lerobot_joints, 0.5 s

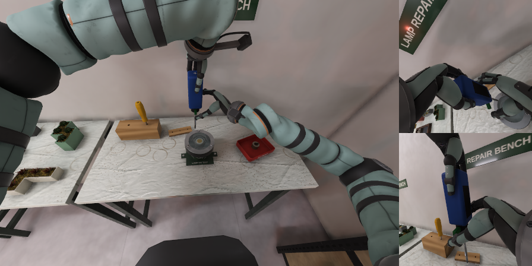R joints 51 53 -38 122 -160 39 -94, 516 -31 259, 17 88 -44, 93 0 37, 73, tips 13 -3 105, 18 85 105, 4 81 105. L joints 117 30 -71 83 119 -127 134, 524 -29 330, -3 3 -100, -96 -28 2, 36, tips 5 -13 104, 19 -59 105, 6 -63 105. Torso joints 232. Base. Head -4 40. Camera 150 -8 535, 66 -6 -74, -8 -100 1
{"right_j1.pos": 50.8, "right_j2.pos": 52.6, "right_j3.pos": -37.9, "right_j4.pos": 122.5, "right_j5.pos": -160.4, "right_j6.pos": 39.3, "right_j7.pos": -93.7, "right_grip.pos": 91, "right_thumb_x.pos": 12.8, "right_thumb_y.pos": -2.8, "right_thumb_z.pos": 104.9, "right_index_x.pos": 17.8, "right_index_y.pos": 84.9, "right_index_z.pos": 105.5, "right_middle_x.pos": 3.6, "right_middle_y.pos": 80.9, "right_middle_z.pos": 105.3, "left_j1.pos": 116.5, "left_j2.pos": 29.6, "left_j3.pos": -70.5, "left_j4.pos": 82.5, "left_j5.pos": 118.9, "left_j6.pos": -127.1, "left_j7.pos": 134.4, "left_grip.pos": 44, "left_thumb_x.pos": 4.6, "left_thumb_y.pos": -12.6, "left_thumb_z.pos": 103.8, "left_index_x.pos": 19.2, "left_index_y.pos": -58.6, "left_index_z.pos": 105.1, "left_middle_x.pos": 5.5, "left_middle_y.pos": -63.2, "left_middle_z.pos": 105.2, "t1.pos": 232.4, "forward.pos": 0.0, "left.pos": 0.0, "turn_left.pos": 0.0, "pan.pos": -4.4, "tilt.pos": 40.1}

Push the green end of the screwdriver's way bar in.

{"right_j1.pos": 50.7, "right_j2.pos": 52.6, "right_j3.pos": -37.9, "right_j4.pos": 122.5, "right_j5.pos": -160.4, "right_j6.pos": 39.4, "right_j7.pos": -93.7, "right_grip.pos": 79, "right_thumb_x.pos": 12.9, "right_thumb_y.pos": 3.1, "right_thumb_z.pos": 104.9, "right_index_x.pos": 17.8, "right_index_y.pos": 87.4, "right_index_z.pos": 105.2, "right_middle_x.pos": 3.7, "right_middle_y.pos": 71.4, "right_middle_z.pos": 105.3, "left_j1.pos": 116.6, "left_j2.pos": 29.6, "left_j3.pos": -70.5, "left_j4.pos": 82.4, "left_j5.pos": 119.0, "left_j6.pos": -127.1, "left_j7.pos": 134.4, "left_grip.pos": 26, "left_thumb_x.pos": 13.2, "left_thumb_y.pos": -45.5, "left_thumb_z.pos": 94.7, "left_index_x.pos": 17.2, "left_index_y.pos": -38.6, "left_index_z.pos": 98.1, "left_middle_x.pos": 5.0, "left_middle_y.pos": -52.0, "left_middle_z.pos": 102.0, "t1.pos": 232.5, "forward.pos": 0.0, "left.pos": 0.1, "turn_left.pos": 0.0, "pan.pos": -4.3, "tilt.pos": 40.1}
